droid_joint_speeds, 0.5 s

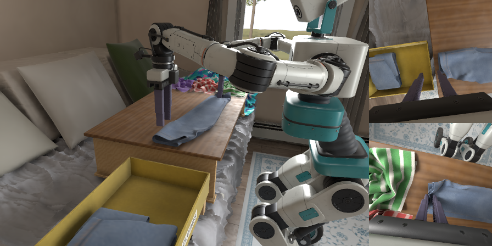R joints 100 63 -103 99 -79 80 34, 461 -310 772, 0 15 -99, -2 99 15, 14. L joints 104 54 -92 83 97 -100 30, 507 355 872, 0 0 -100, 2 -100 0, 46. Torso joints 203. Base. Camera 193 1060 1184, 30 -87 -39, -94 -33 2

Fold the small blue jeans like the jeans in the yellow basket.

[0.00, 0.00, 0.01, 0.01, 0.01, -0.01, 0.02, 0.97, 0.00, 0.00, 0.00, 0.00, 0.00, 0.00, 0.00, 0.64, 0.000, 0.000, 0.000, 0.000]
